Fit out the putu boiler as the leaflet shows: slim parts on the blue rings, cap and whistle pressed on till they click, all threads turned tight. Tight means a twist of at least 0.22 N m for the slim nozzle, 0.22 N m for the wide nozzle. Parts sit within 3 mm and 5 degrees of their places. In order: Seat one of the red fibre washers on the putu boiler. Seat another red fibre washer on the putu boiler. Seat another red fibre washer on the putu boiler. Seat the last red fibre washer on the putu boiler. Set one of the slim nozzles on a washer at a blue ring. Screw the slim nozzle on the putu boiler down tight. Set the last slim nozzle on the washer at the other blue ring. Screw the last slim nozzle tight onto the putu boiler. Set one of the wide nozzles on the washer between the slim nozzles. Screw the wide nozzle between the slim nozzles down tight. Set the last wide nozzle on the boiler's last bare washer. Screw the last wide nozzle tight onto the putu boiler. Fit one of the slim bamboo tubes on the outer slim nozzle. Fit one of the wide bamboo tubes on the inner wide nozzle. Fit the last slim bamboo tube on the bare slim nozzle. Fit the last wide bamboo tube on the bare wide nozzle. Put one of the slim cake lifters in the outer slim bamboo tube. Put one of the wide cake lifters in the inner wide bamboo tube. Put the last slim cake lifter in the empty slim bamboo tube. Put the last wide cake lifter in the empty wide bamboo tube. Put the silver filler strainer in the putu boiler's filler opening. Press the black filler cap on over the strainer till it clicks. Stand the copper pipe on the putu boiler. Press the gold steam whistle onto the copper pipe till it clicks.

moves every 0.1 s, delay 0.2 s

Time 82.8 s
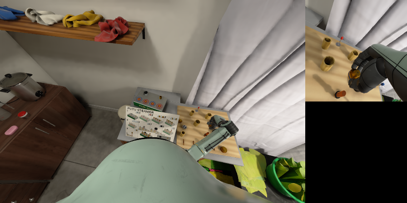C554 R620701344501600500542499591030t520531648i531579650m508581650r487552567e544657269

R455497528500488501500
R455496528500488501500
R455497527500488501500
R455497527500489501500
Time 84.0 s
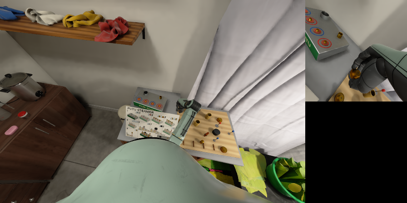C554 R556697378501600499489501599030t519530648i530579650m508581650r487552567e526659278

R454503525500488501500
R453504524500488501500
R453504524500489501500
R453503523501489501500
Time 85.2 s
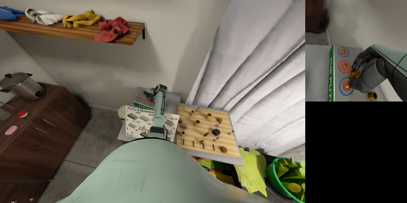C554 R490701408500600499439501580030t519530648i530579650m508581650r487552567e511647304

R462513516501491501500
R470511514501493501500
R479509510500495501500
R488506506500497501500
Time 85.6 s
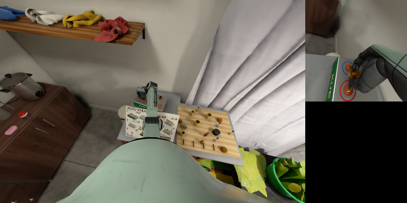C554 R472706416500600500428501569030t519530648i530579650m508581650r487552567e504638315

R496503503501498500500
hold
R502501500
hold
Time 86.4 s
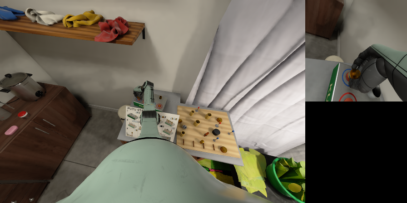C554 R466708418500600500425500566030t519530648i530579650m508581650r487552567e503635318

R501507500
R502506500
R502506500
hold
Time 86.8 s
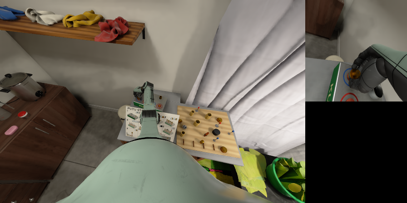C554 R466711418500600500425500566030t519531648i530579650m508581650r487552567e503634319

hold
hold
R502503500500505501500t502517496m500490496
R501503500500510501500
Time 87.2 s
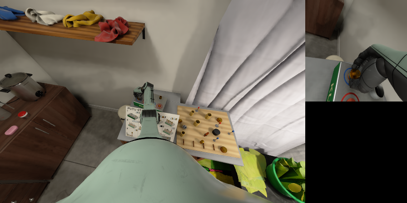C554 R466712418500600500425500566030t519531648i530579650m507581650r487552567e503634319

R501502500500517500500t502516497i499492498m500491497
R501502500499523500500t502515497
R501502500500525500500i499493498
R501502500500525500500
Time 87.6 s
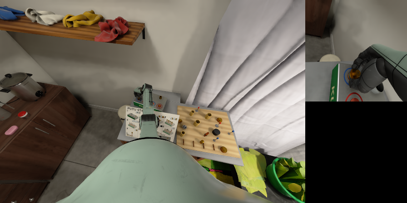C554 R466712418499600500443499582030t519530648i531579650m508581650r487552567e501641312

R501502500500525500500
R501502500500526500500
R501502500500526499500
R501502500500526499500
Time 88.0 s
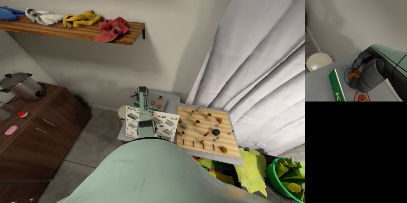C554 R466712419499600500479500598030t519530648i531579650m508581650r487552567e497645306

R501502500500526500500
R501502500500526500500
R501502500500527499500
R501501500500527499500
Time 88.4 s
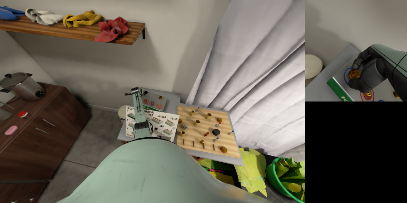C553 R466712419499600501519500598030t519530648i531579650m508580650r487552567e492645306

R501501499500525500500
R501501499499523500500
R501501499499521499500
R501501499500521499500
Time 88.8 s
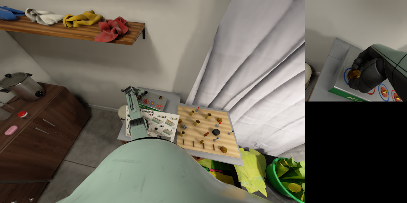C554 R466712419499600501555500584030t519530648i531579650m508581650r487552567e485639311

R501501498500518500500
R502500498499510500500
hold
hold
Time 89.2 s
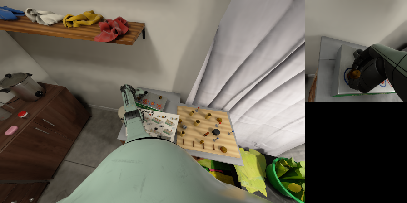C554 R466712419500600501574500567030t519530648i531579650m508580650r487552567e480631317

R501500498500499500500t501513497m500492497
R501501498500498500500t500506499i499497499m500497499
R501501497500498500500t500499500i500501500m500500501
R501501497500497500500m500501500
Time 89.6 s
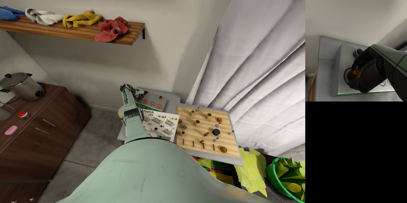C554 R466712419501600500573499568030t520530648i531579650m508581650r487552567e480631318

R501501498500493500500
R501501499500488501500t499499500i500500499m500500499
R502501499500480501500t500498500i500501500m500501500
R502501499500473500500t499494500i500506500m500506500r500499502
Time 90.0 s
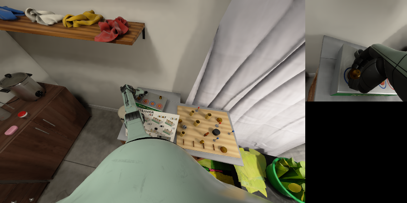C554 R466712418500600500565500576034t520529649i531581650m508583650r487552567e483636313

R502500499500471500500t500494500i500508501m500507500r500498506
R502500500500472501500t500497500m500504500
R502501500500473501500i500502500r500499506
R502501500500473501500r500499506
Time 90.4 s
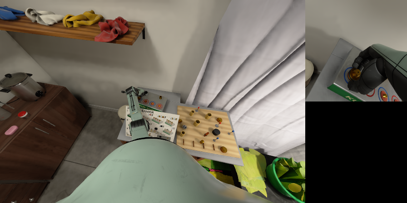C553 R466712418501600500533500594045t519524649i531588650m508588650r487551571e488643307

R502501500500474501500r500499506
R503501500500475501500r500499504
R503501500500475501500r500499502
R502500500500475501500
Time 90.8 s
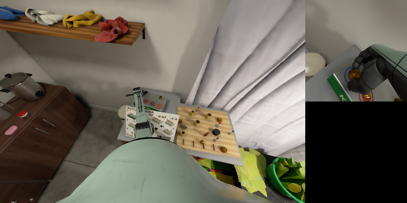C554 R466712418501600500492500600045t519524649i531588650m508588650r487549578e494646305

R502501501500475501500
R502501501500475501500
R502501500499474501500
R502501500499473501500
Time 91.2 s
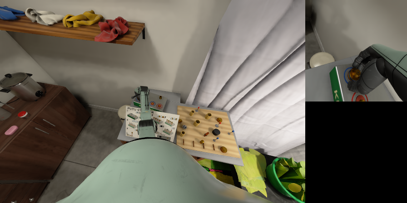C554 R466712418500600501451499587045t519524649i531588650m508588650r487548579e500643310

R502500501499478501500
hold
R501501500500498500500
R501501500
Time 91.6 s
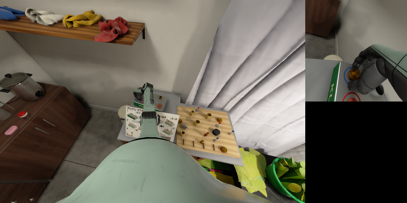C554 R466712418500600500427500569045t519524649i531588650m508588650r487548579e502635318

hold
hold
Rt500501500i500499500m500498500
R502501501499501500500t500505500i500495500m500495500
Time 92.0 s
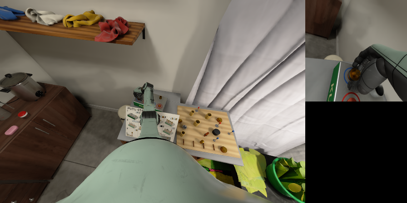C553 R466712418500600501427499568045t519524649i531588650m508588650r487548579e503635318

R501501500499502500500
R501501500t500504500i500495500m501495500
R501502500500502500500t500504500i500495500m501495500
R502501501500503500500t500504500i500495500m500498500
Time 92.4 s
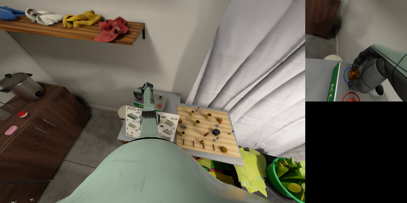C553 R466712418500600500428500570036t520528649i531583650m508583650r487548579e502635318

R502502500500505500500t499500500i500495500m500500499
R501502500500509500500t500503499i500499499m499497498
R501502500500516500500t501509498i499496499m500494498r500500497
R502501500500523500500t502515497i499494498m500491498r500500496
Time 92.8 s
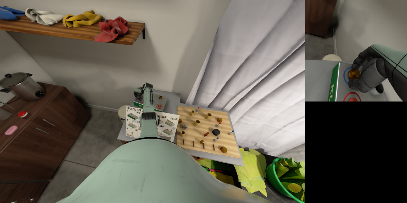C554 R466712418500600500433500574034t519529649i531580650m508583650r487548579e502637316

R502501500500525500500t502513497m500492498
R501501500500525500500t501513497i499493498m499492498r500500497
R501501500500526500500r500500497
R501501500500526500500r500500497
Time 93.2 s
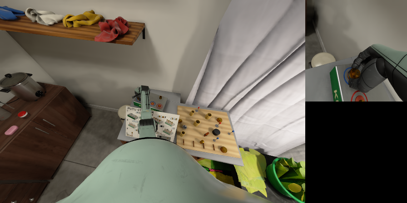C554 R466712418499600500467500594031t520531648i531580650m508582650r487548575e498644308

R501501500500525500500r500500497
R501501500500525499500r500501497
R501501500500526499500
R501501500500527500500r500501497
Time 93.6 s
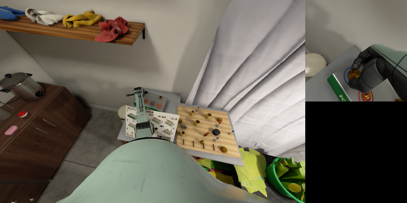C554 R466712418499600500501500600031t520531648i531580650m508581650r487548572e495646305

R501501500500527500500
R501500500500526500500
R501500500500525500500r500502499
R501500500499524499500
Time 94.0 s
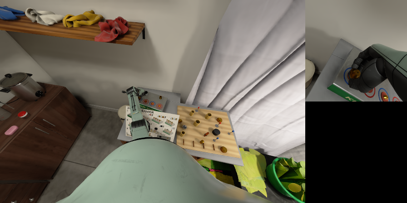C554 R466712419499600501545500589031t520531648i531580650m508581650r487550569e487642308

R501500499499521499500
R501500499500512500500
R502500499
hold
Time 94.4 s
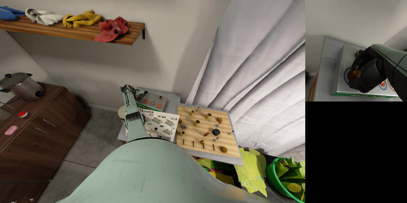C554 R466712419500600501569499572031t519531648i531579649m507581650r487552568e482634315

hold
hold
hold
R502499498
hold
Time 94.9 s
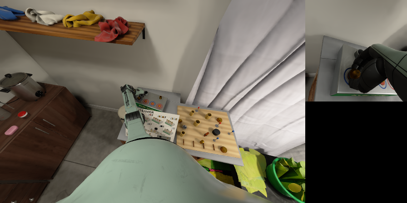C554 R466712419500600501569500572031t519531648i531579649m507581650r487552568e482634315

hold
Rt500509498i499496499m500495498
R501499498500499500500t500502500i500499500m500499500
R501499498500498500500t500499500i500501500m500501500
R502499499500497500500
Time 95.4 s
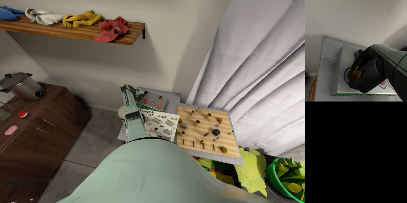C554 R466712418500600501569499573031t520530648i531580650m507582650r487552568e482634314

R502499499500493500500t500499500i500501500m500501500
R502500499500487500500t500499500i500501500
R502501499500480501500t500496500i500504500m500504500
R502501499499474501500t500495500i500506500m500505500r500498504
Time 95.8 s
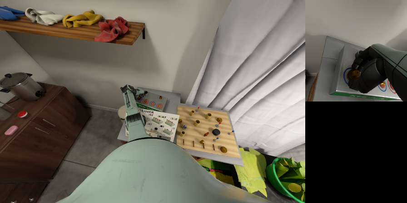C554 R466711419501600501559499580035t520528649i531582650m507583650r487552568e484638312

R502501499500471500500t500495500r500497507
R502501499500472500500t500498500r500497508
R502501499500473501500m501501500r500499507
R501501500500474501500t500501500r500500505
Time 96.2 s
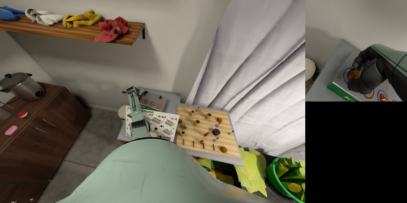C554 R466711418501600500527500596045t520524649i531587650m507588650r487549573e489644306

R502502500500474501500
R502501500500474501500
R502501500500475501500
R502501500500475501500
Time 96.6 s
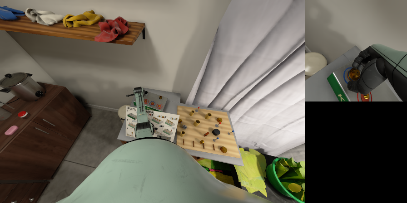C554 R466711418501600500481500598045t520524649i531587650m508588650r487549579e496646305

R502501500499474501500
R502501501499474501500
R502501501500474501500
R501501500500475501500
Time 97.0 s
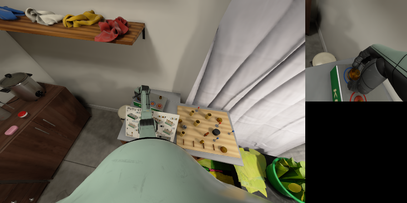C553 R466711418500600500449500586045t520524649i531587650m508588650r487549579e500643309

R501500500499484501500
hold
hold
hold
